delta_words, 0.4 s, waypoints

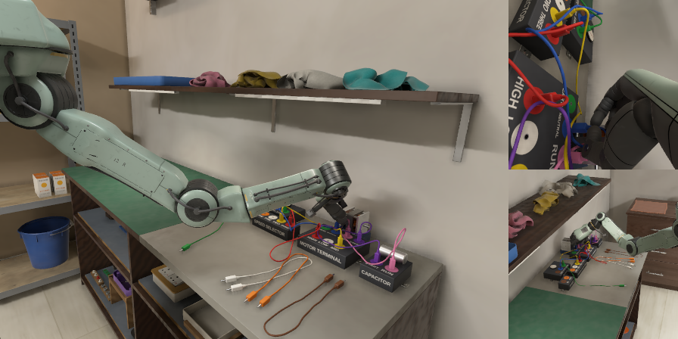R 286 388 908, 55 81 22, -26 -9 96, 0, tips 23 47 127, 25 66 129, 8 52 88, -13 49 78. Base. Camera 468, 1 25 97, 100 -3 0

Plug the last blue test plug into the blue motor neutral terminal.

R left 2 down 16 tipaway 0 open 1t500499501i500500501m500500494r500500495 B500500500
